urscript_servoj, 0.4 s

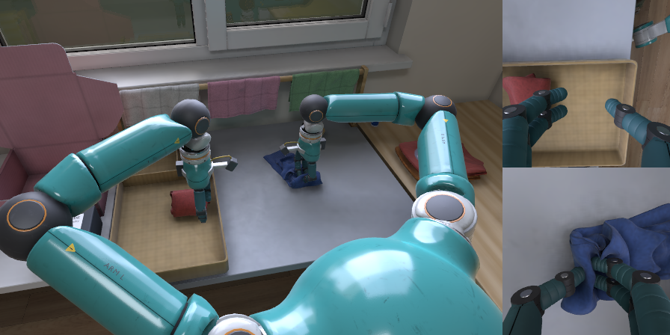R joints 118 81 -73 114 100 -90 77, 495 -229 27, 0 0 -100, 96 -29 0, 3, tips 0 -9 142, 12 12 145, -12 12 145. L joints 147 68 -85 112 -63 92 -130, 452 114 138, 0 0 -100, -90 43 0, 45, tips 0 31 146, 12 -30 147, -12 -30 147. Torso joints 261. Base. Camera -66 301 721, 64 -39 -65, -52 -85 0
servoj([2.0638, 1.4124, -1.2699, 1.9825, 1.7396, -1.5722, 1.3497]) # right
rq_move(249) # right
set_thumb([0.000, -0.009, 0.142]) # right
set_index([0.012, 0.012, 0.145]) # right
set_middle([-0.012, 0.012, 0.145]) # right
servoj([2.5670, 1.1808, -1.4793, 1.9519, -1.1026, 1.6022, -2.2642]) # left
rq_move(164) # left
set_thumb([0.000, 0.031, 0.146]) # left
set_index([0.012, -0.030, 0.147]) # left
set_middle([-0.012, -0.030, 0.147]) # left
set_torso([0.261])
set_base([0.000, 0.000, 0.0000])

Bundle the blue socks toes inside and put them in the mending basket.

servoj([2.1109, 1.3887, -1.2443, 1.9166, 1.7728, -1.6465, 1.2952]) # right
rq_move(255) # right
set_thumb([0.000, 0.014, 0.129]) # right
set_index([0.012, -0.008, 0.135]) # right
set_middle([-0.012, -0.009, 0.135]) # right
set_thumb([0.000, 0.032, 0.146]) # left
set_index([0.012, -0.031, 0.147]) # left
set_middle([-0.012, -0.031, 0.147]) # left
